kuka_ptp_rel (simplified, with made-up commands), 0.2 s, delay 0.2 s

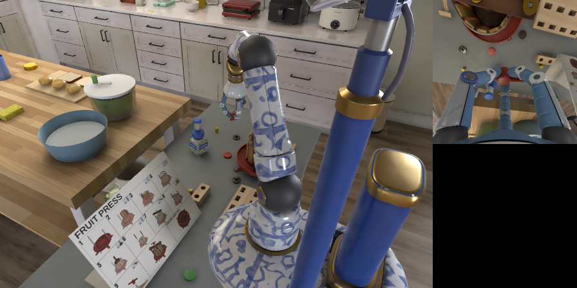R joints 41 28 -15 89 9 64 -130, 369 -384 1059, 2 0 -100, 30 95 1, 16, tips 0 -16 146, 12 7 146, -16 10 147. Torso joints 576. Base. Camera -65 553 1703, 38 -70 -61, -88 -48 -1

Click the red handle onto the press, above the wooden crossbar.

PTP_REL {A1 4.05, A2 0.76, A3 -1.35, A4 -1.89, A5 0.75, A6 1.39, A7 -1.41}
GRIP(1.7)
SET_index({index_x 0.0, index_y 1.2, index_z 1.0})
